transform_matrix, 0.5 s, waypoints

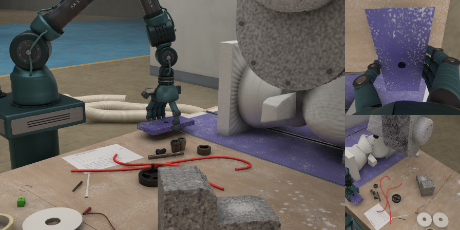R 410 -247 47, 0 0 -100, 4 100 0, 92, tips 0 -57 145, 35 53 147, 12 53 147, -12 53 147, -35 53 147. Camera -614 -1378 512, 66 70 -28, 73 -68 1
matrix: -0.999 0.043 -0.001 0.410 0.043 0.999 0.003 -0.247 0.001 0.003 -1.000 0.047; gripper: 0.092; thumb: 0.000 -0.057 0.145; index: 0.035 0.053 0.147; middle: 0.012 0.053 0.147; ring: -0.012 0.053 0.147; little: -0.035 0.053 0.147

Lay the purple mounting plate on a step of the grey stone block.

matrix: -0.999 0.043 0.000 0.411 0.043 0.999 0.002 -0.248 0.000 0.002 -1.000 0.092; gripper: 0.077; thumb: 0.000 -0.019 0.141; index: 0.035 0.035 0.147; middle: 0.012 0.035 0.147; ring: -0.012 0.035 0.147; little: -0.035 0.035 0.147
